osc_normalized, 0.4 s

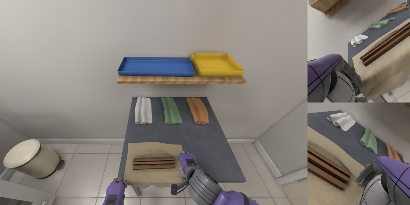R 307 -129 34, 3 0 -100, 100 -2 3, 65, tips 15 7 124, 21 87 125, 4 88 125, -12 86 122. L 224 129 11, 27 0 -96, -96 0 -27, 20, tips 15 -29 124, 21 -64 125, 4 -64 125, -13 -64 122. Base. Head 0 45. Camera 131 0 632, 71 0 -70, 0 -100 0

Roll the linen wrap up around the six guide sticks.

[-0.048, -0.010, 0.074, 0.001, -0.066, 0.020, -0.24, 0.003, 0.020, 0.000, 0.000, -0.015, 0.000, 0.001, -0.012, 0.000, 0.000, 0.022, 0.000, -0.005, 0.014, 0.119, -0.002, 0.048, -0.001, 0.33, -0.001, 0.022, -0.001, -0.001, -0.025, -0.001, 0.000, -0.022, -0.001, 0.000, -0.022, 0.000, 0.000, 0.000, 0.000, 0.000, 0.000]
